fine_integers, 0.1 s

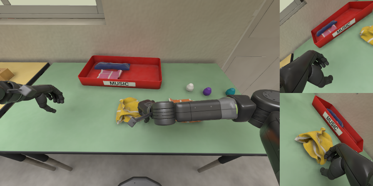R 439 -18 16, 4 2 -100, 93 37 5, 29, tips 15 25 124, 21 69 125, 4 69 125, -12 70 122, -28 72 109. L 430 355 122, -4 -9 -100, -100 9 3, 35, tips 15 -22 124, 21 -71 125, 4 -71 125, -13 -72 122, -28 -74 109. Base. Head 0 40. Camera 139 1 515, 68 0 -73, 0 -100 0
43877,-1813,1597,17425,25857,614,2925,1479,2457,12448,2080,6881,12524,386,6882,12538,-1227,6969,12158,-2796,7211,10913,43016,35530,12223,20554,-22530,566,3451,1504,-2192,12437,2056,-7148,12528,377,-7138,12512,-1266,-7195,12170,-2759,-7443,10923,0,0,0,8,6978

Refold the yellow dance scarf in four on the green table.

44016,-1751,1467,17482,25732,673,2139,1577,3063,12346,2080,6581,12524,387,6733,12538,-1227,6427,12158,-2795,6519,10913,43034,35529,12223,20552,-22530,564,3495,1519,-2178,12437,2107,-7126,12530,374,-7131,12516,-1268,-7187,12173,-2760,-7506,10923,-17,2,0,18,6978
